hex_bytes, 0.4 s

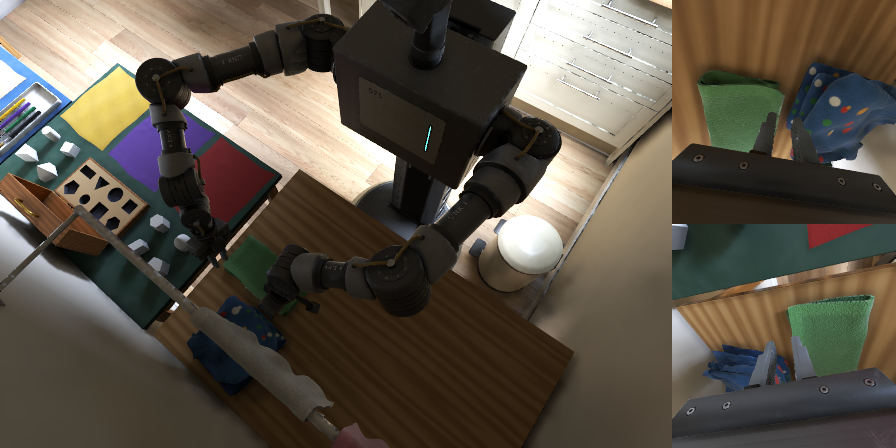R -415 1073 331, 0 95 -32, 59 26 76, 22. L -244 1071 201, -32 94 -9, -59 -27 -76, 22. Base. Camera 1949, -7 93 37, 100 8 0

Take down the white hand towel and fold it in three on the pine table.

7FC7FF7E38147FB7EDCD47F57F97D87E37F97FDCCF800800800
